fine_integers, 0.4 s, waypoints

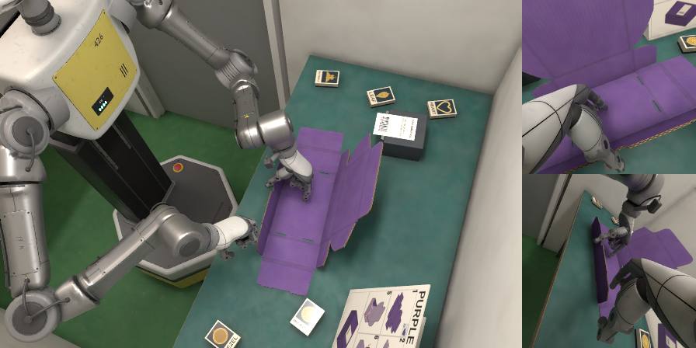R 541 -203 89, 16 -9 -98, 46 89 -1, 38, tips 13 13 128, 16 89 129, 7 47 80, -11 44 72. L 585 0 40, -33 -33 -88, -90 -17 40, 65, tips 10 5 134, 16 -106 135, 7 -47 80, -11 -44 72. Base. Camera 874 -486 1188, -29 39 -87, 91 39 -13
54104,-20286,8925,7039,28721,-783,3830,1307,1346,12781,1618,8858,12938,664,4733,8044,-1088,4385,7178,58468,-31,3963,20904,-16404,-726,6545,953,490,13365,1636,-10644,13538,651,-4707,8044,-1118,-4391,7159,0,0,0

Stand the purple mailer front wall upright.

53615,-21900,5312,4780,29486,-2647,4122,1307,1146,12981,1618,9058,13238,665,4735,8052,-1087,4385,7187,58211,199,3096,20889,-16082,-1123,4685,987,-637,13502,1673,-9655,13680,651,-4707,7644,-1118,-4395,6748,-7,-8,-3
